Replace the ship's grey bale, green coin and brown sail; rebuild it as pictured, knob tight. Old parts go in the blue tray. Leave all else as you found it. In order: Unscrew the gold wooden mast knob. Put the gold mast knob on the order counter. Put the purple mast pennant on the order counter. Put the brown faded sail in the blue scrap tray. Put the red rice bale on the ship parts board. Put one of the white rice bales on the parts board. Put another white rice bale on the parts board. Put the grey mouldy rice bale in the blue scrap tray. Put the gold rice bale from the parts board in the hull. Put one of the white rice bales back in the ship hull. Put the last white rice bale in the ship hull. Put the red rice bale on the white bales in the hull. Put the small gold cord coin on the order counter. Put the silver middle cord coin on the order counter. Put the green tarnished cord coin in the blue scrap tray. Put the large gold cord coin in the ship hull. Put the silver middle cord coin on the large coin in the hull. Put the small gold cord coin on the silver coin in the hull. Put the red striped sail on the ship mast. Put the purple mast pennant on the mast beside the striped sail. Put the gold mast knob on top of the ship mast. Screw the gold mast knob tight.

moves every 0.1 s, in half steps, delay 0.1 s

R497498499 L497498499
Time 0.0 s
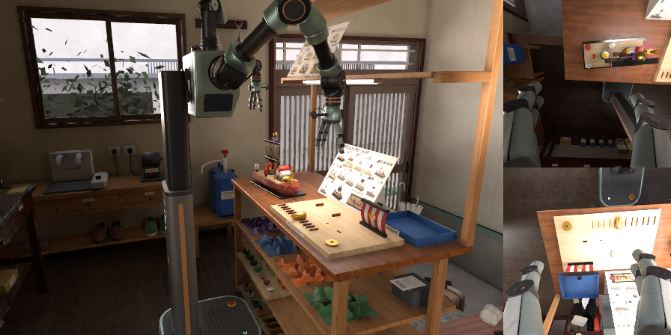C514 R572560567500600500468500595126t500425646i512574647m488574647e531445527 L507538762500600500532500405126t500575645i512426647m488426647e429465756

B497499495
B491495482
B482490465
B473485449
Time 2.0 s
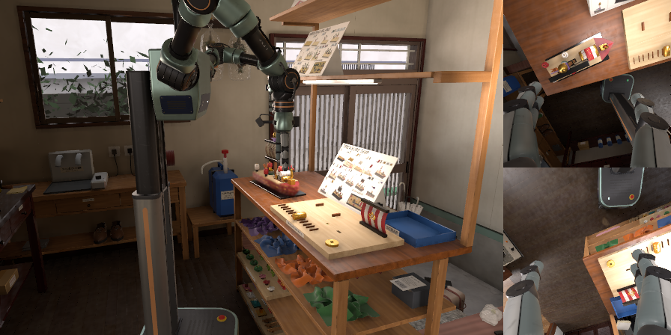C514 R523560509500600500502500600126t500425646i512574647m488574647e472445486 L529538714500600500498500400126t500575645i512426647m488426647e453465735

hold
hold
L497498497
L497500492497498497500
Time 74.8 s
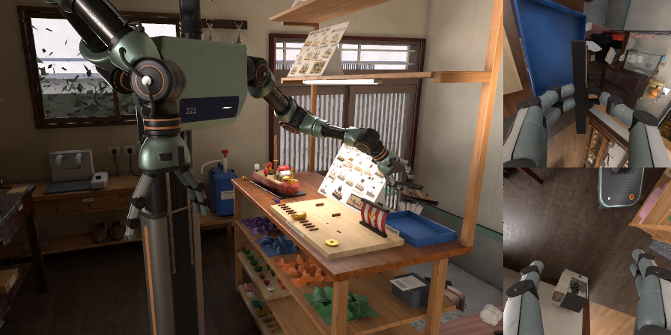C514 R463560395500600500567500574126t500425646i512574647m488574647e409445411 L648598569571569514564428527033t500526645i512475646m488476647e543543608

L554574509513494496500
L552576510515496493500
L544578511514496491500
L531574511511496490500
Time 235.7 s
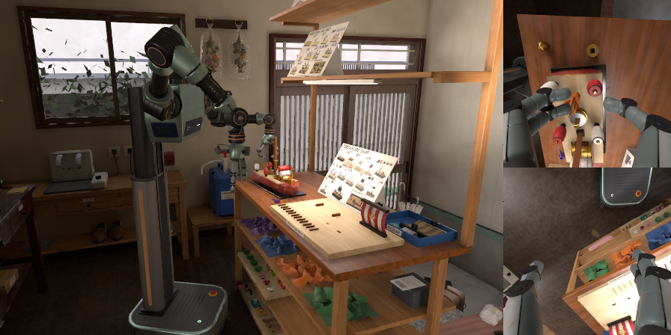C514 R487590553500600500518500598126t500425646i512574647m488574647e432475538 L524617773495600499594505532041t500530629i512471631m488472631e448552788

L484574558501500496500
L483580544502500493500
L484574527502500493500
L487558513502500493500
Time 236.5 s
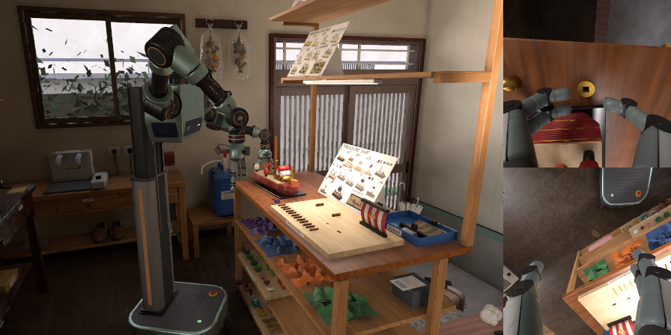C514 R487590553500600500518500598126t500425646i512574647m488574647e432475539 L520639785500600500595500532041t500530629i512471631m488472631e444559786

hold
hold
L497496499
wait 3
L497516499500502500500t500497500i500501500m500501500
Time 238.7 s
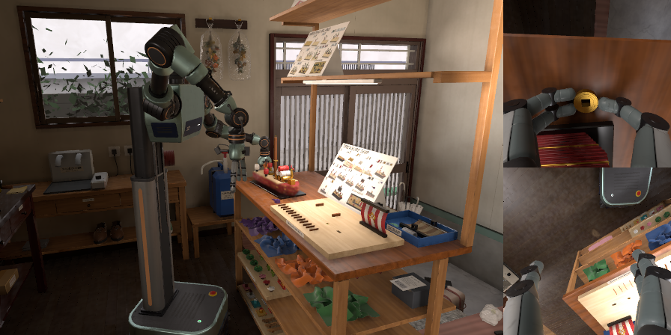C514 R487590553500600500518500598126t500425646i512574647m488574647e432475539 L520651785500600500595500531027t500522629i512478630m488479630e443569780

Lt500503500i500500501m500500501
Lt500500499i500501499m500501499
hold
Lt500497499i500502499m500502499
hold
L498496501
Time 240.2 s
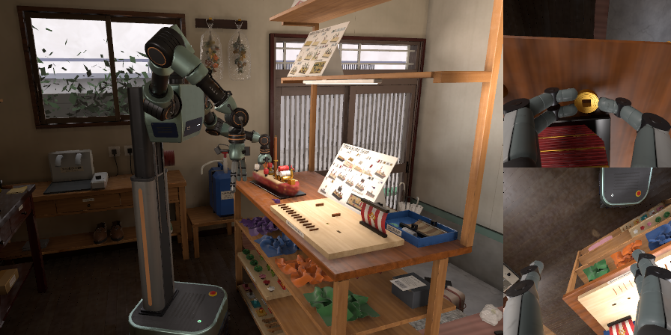C514 R487590553500600500518500598126t500425646i512574647m488574647e432475539 L520644785500600500595500531026t500523629i512480630m488480630e443564784

L512404504493500504500
L519394494493500504500
L522392478495500504500
L523400454496500501500
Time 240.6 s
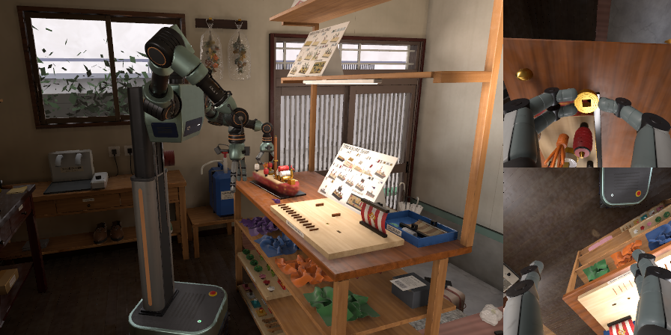C514 R487590553500600500518500598126t500425646i512574647m488574647e432475539 L524623784497600496595504531026t500523629i512480630m488480630e448550789

L518418428
L513436407500498500500
L507454396
L502472394504500499500
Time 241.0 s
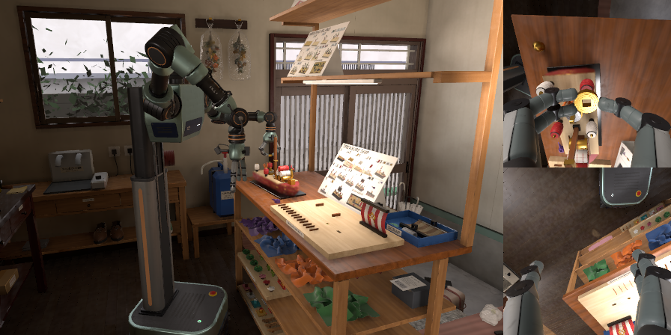C514 R487590553500600500518500598126t500425646i512574647m488574647e432475539 L528609766497600495595504532026t500523629i512480630m488480630e451554787

L499486391505500496500
L497498404505498496500
L496506425505498496500
L496506451
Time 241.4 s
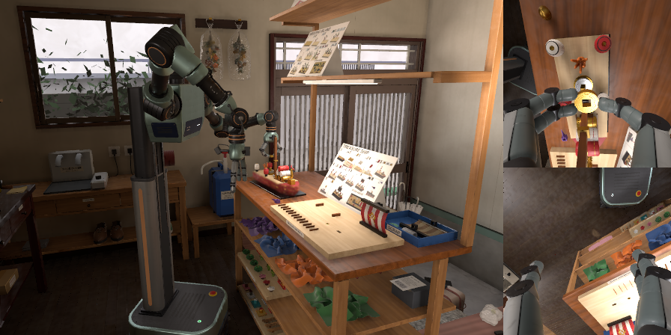C514 R487590553500600500518500598126t500425646i512574647m488574647e432475539 L528609746500600499595500532026t500523629i512480630m488480630e456572774

L496502480502500499500
L497500497
hold
hold
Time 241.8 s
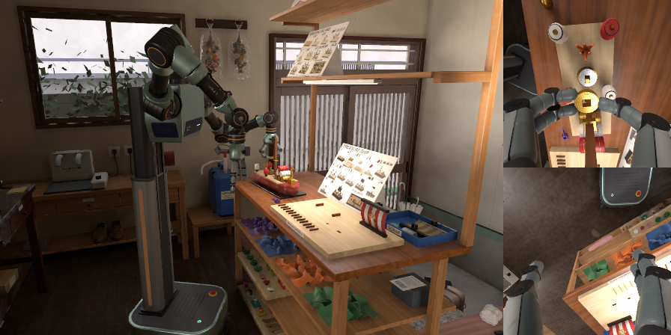C514 R487590553500600500518500598126t500425646i512574647m488574647e432475538 L527609743500600500595500532026t500523629i512480630m488480630e457575771

L498498501
L498502501
L496520506
L494540508
L495548510
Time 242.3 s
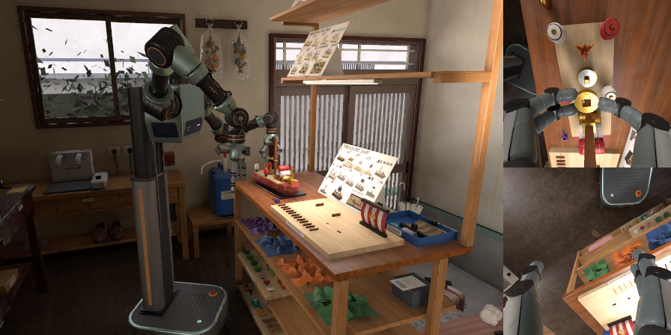C514 R487590553500600500518500598126t500425646i512574647m488574647e432475538 L527612744500600500595500532026t500523629i512480630m488480630e455576771

L496548508
L497540503
L496530501
L498522501
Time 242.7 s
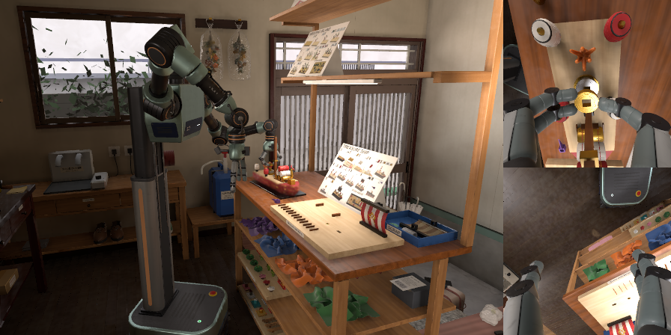C514 R487590553500600500518500598126t500425646i512574647m488574647e432475538 L527622745500600500595500532026t500523629i512480630m488480630e452579769

L498520501
L497522499
L497522499
L498514501
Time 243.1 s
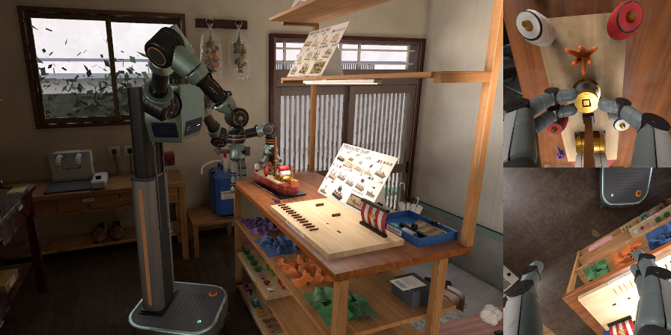C514 R487590553500600500518500598126t500425646i512574647m488574647e432475538 L527627745500600500595500532026t500523629i512480630m488480630e451581767

hold
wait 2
Lt500499500i500501500m500501500
Lt500501500i500501500m500501500
Lt500502500i500498500m500498500
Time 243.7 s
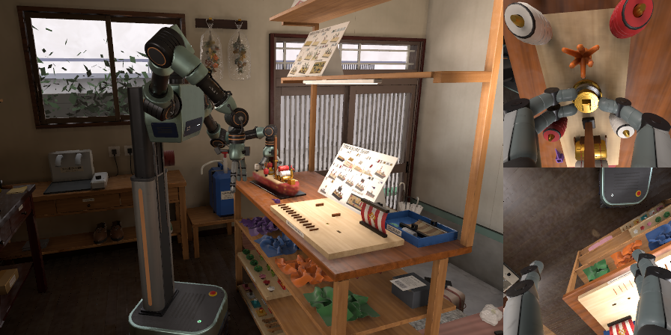C514 R487590553500600500518500598126t500425646i512574647m488574647e432475539 L527628745500600500595500532026t500523629i512480630m488480631e451582766

Lt500503500i500497500m500497500
Li500496500m500496500
hold
Li500498500m500498500
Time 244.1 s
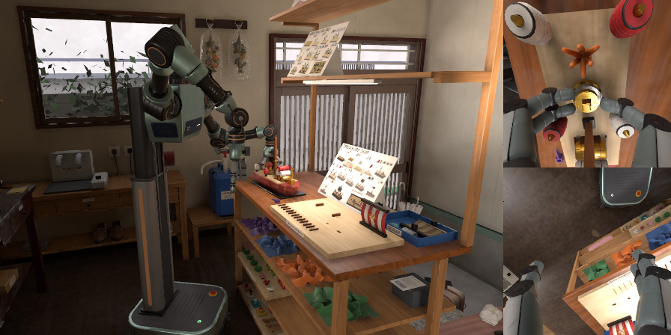C514 R487590553500600500518500598126t500425646i512574647m488574647e432475539 L527628745500600500595500532033t500526629i512476630m488476631e451582766

hold
Lm500499500
hold
L498486501
L498464501
L504450507498498501500
L518448517494492502500
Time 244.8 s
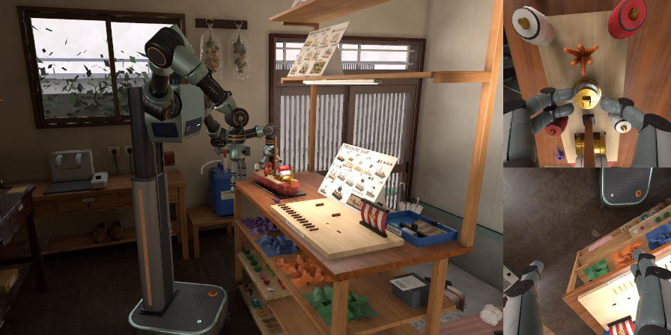C514 R487590553500600500518500598126t500425646i512574647m488574647e432475538 L527623745500600500595500532034t500526629i512475630m488475631e452579769

L541458528491484505500
L570470538488478508500
L591482537491474510500
L602490527497474509500
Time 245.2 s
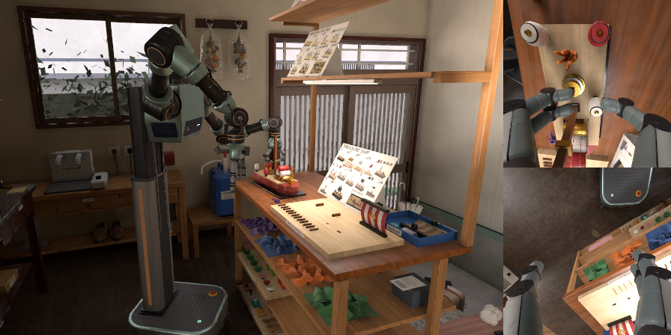C514 R486590553500600500518500598126t500425646i512574647m488574647e432475539 L538616751496600493590507543034t500526629i512475630m488475631e466576764

L602488514503476509500
L596476503510478509500
L589460500513478508500
L579444497517478507500
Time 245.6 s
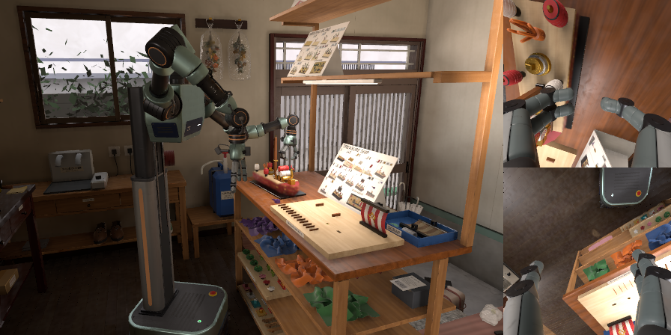C514 R487590553500600500518500598126t500425646i512574647m488574647e432475538 L559613754489599493580513559034t500526629i512475630m488475631e490567747

L565440497521482506500
L546450497521486506500
L525468500514492504500
L509482501
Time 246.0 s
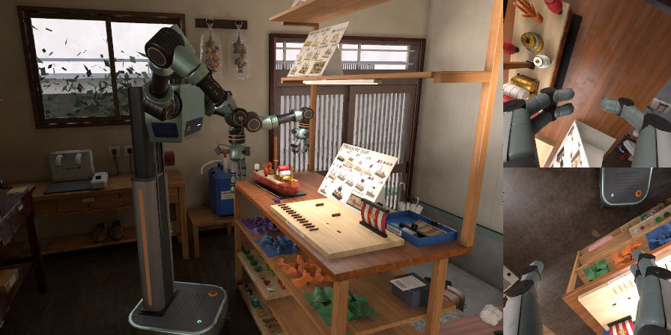C514 R487590553500600500518500598126t500425646i512574647m488574647e432475538 L571602754484599504572509569034t500526629i512475630m488475631e503551737

hold
L496498501502500499500
hold
hold
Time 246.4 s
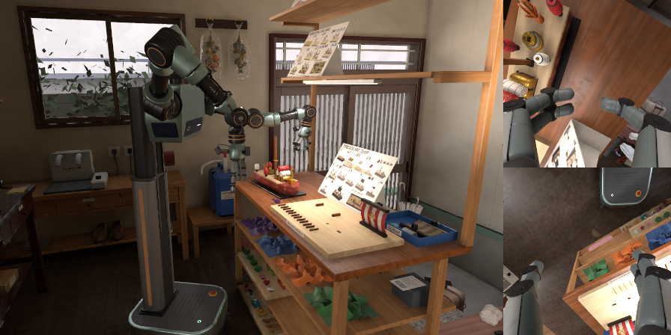C514 R487590553500600500518500598126t500425646i512574647m488574647e432475538 L572601754484599505571508570034t500526629i512475630m488475631e503550736

B501499498
B505497490
B511493478
B517488465
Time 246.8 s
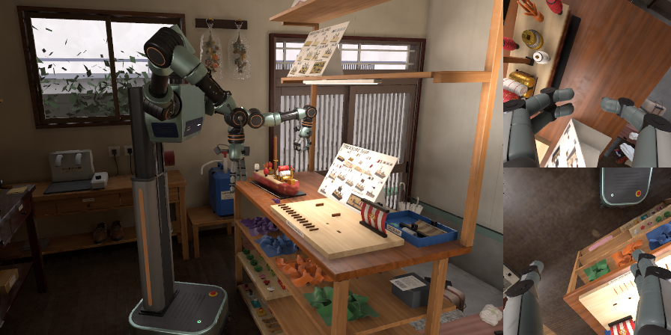C514 R485589551500600500520500598126t500425646i512574647m488574647e430475536 L575601750485599505573508568034t500526629i512475630m488475631e507550731

B522483453
B527479443
B531477435
B534474427
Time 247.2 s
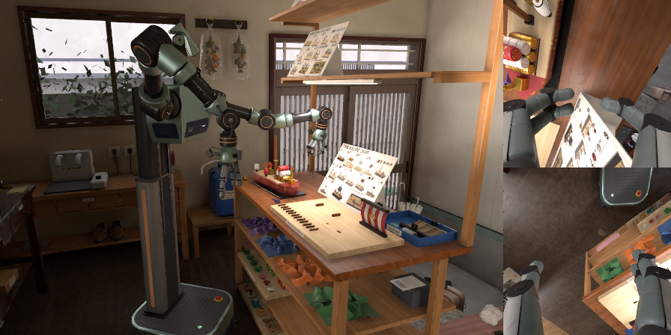C514 R477590531500600500534500594126t500425646i512574647m488574647e419475523 L594601715485599508582508557034t500526629i512475630m488475631e526550704

B536472423
B537471421
B537471419
B535472422
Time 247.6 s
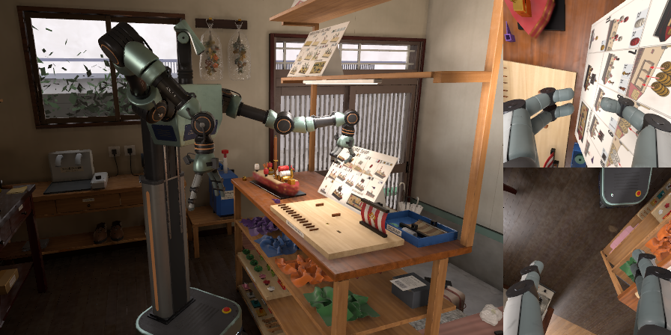C514 R459590502500600500554500584126t500425646i512574647m488574647e399475508 L614601656487599511592508538034t500526629i512475630m488475631e545550660

B534473426
B532475432
B528479440
B522483452
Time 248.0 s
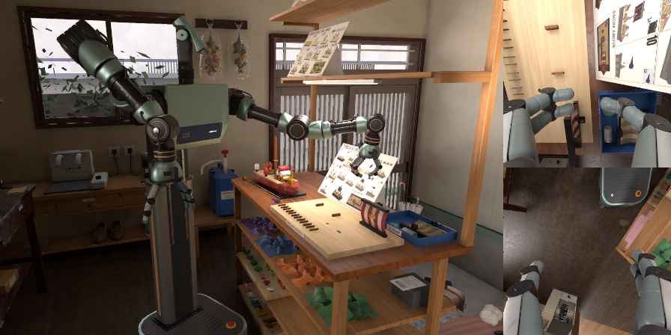C514 R435590480500600500571500571126t500425646i512574647m488574647e379475498 L619601597490599514598507517034t500526629i512475630m488475631e552550618

B517487463
B512492475
B506496487
hold
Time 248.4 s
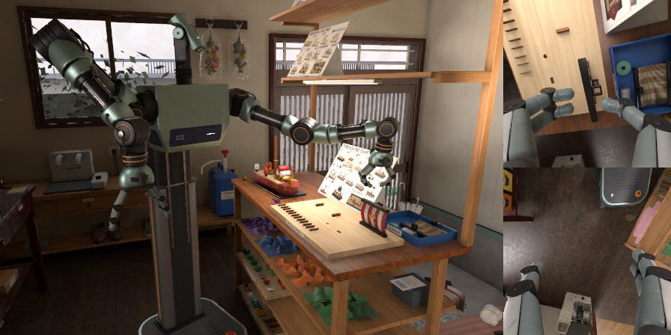C514 R422590471500600501577499564126t500425646i512574647m488574647e370475496 L617601570492599515599507508034t500526629i512475630m488475631e553550601

hold
hold
hold
hold
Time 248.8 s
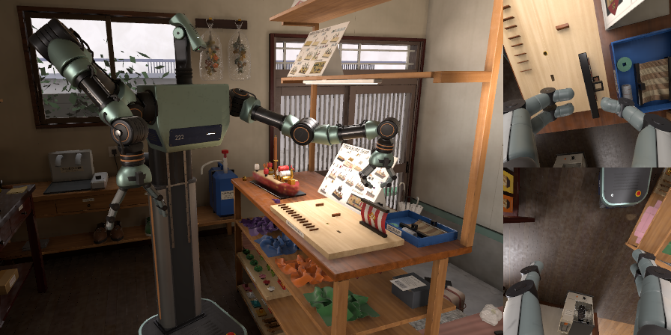C514 R423590472500600500577500563126t500425646i512574647m488574647e371475496 L617601571491599514599508508034t500526629i512475630m488475631e553550601

hold
hold
hold
hold
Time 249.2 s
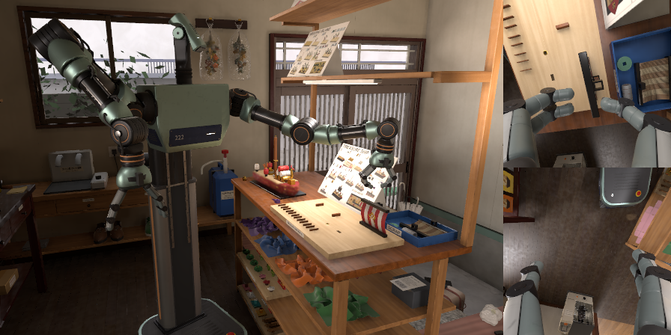C514 R423590472500600500577500563126t500425646i512574647m488574647e371475496 L617601570492599514599507507034t500526629i512475630m488475631e553550601

Lt500503504i500496503m500497503
Lt500513512i500484512m500485512
Lt500532517i500466517m500467517
Lt500541513i500458512m500458512
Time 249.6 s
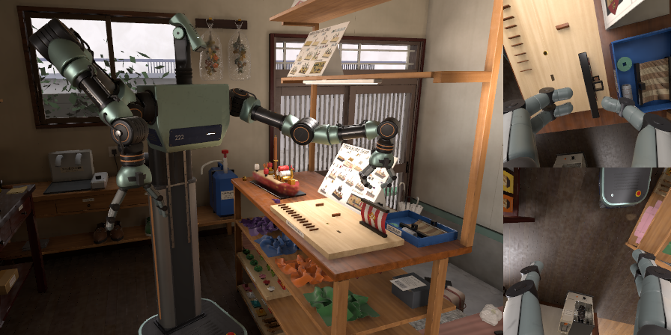C514 R423590472500600500577500563126t500425646i512574647m488574647e371475496 L617601570491599514599507508050t500534637i512466638m488466639e553550601

Lt500531506i500470505m500470505
Lt500520499m500485500
Lt500509498i500493499m500492499
hold
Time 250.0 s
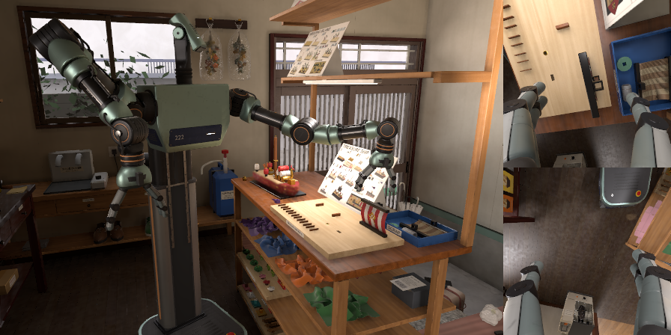C514 R423590472500600500577500563126t500425646i512574647m488574647e371475496 L617601570491599514599507508125t500572646i512430647m488430647e553550601

Lt500500499i500501499m500500499
L499500504497494497500t500489500i500511500m500511500
L504504505494484494500t500488500i500512500m500512500
L507512508489476491500t500488500i500512500m500511500
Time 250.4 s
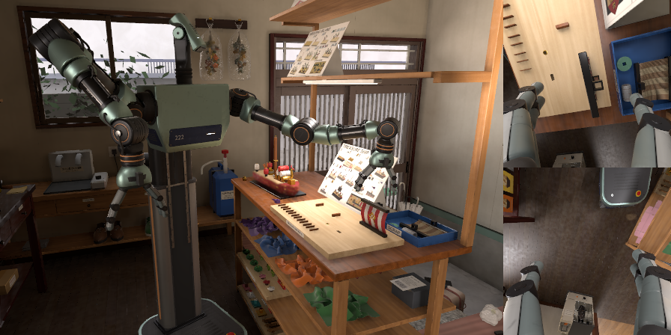C514 R423590472500600500577500563126t500425646i512574647m488574647e371475496 L618601570493599513599506510118t500568646i512434647m488433647e553552603

L510514509485470488500t500492500i500511500m500511500
L508514510485472488500t500494500i500512500m500511500
L504512507487478492500t500495500i500512500m500511500
L501506504492486496500t500495500i500512500m500511500
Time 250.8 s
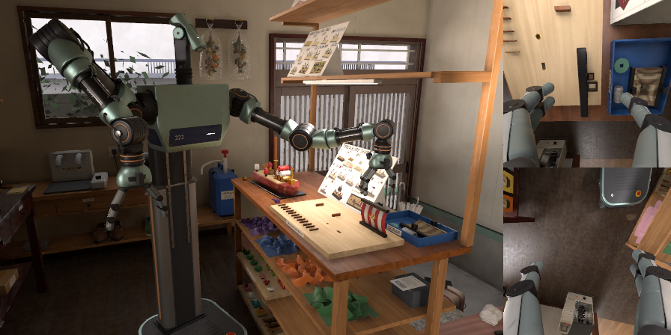C514 R423590472500600500577500563126t500425646i512574647m488574647e371475496 L620605571499600502596500529093t500558646i512448647m488447647e552559610

Lt500493500i500512500m500511500
Lt500492500i500512500m500511500
L496500501t500491500i500505500m500511500
Lt500491500i500505500m500505500
